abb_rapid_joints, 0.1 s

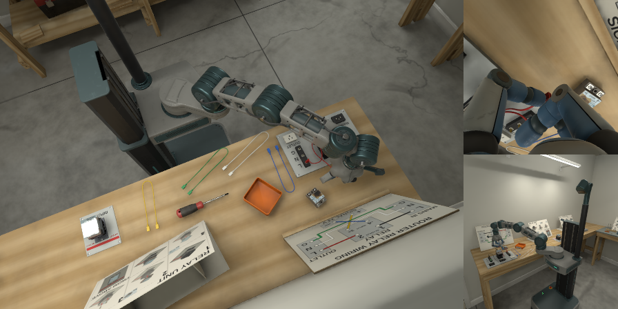R joints 42 16 59 41 -20 85 137, 480 -520 923, -2 9 -100, -100 -10 1, 1, tips 0 -4 137, -24 0 99, 0 16 137, -126 0 136. Torso joints 575. Base. Camera 77 -739 1996, 8 38 -92, 93 -37 -7
MoveAbsJ [41.7,16.0,58.5,40.7,-20.0,85.4,136.6], vmax, fine, tool0;
g_MoveTo 1.4;
Set_thumb [0.0,-4.2,136.6];
Set_index [-24.0,0.0,99.1];
Set_middle [0.0,16.2,136.5];
Set_ring [-126.0,0.0,135.9];
Set_torso [575.0];
Set_base [0.0,0.0,0.0];

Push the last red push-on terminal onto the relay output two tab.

MoveAbsJ [37.8,20.8,52.2,46.5,-25.1,82.6,131.5], vmax, fine, tool0;
g_MoveTo 0.0;
Set_thumb [0.0,-2.0,134.9];
Set_index [-24.1,0.0,99.1];
Set_middle [0.0,12.0,133.9];
Set_ring [-126.4,0.0,135.6];
Set_base [-0.1,0.0,0.0];
